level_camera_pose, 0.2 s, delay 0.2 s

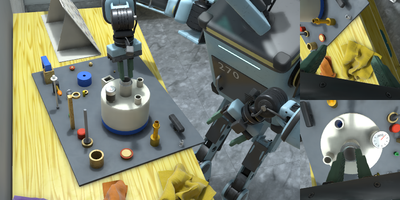R -33 864 1091, 9 98 -16, -87 0 -49, 22. L 277 880 850, -46 85 25, 75 53 -40, 90. Base. Camera 1911, 4 67 74, 100 -6 0
R492716523509598484413500451022 L569720462454585525575553460090 B500500500

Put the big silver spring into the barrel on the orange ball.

R480713528503599487403500477022
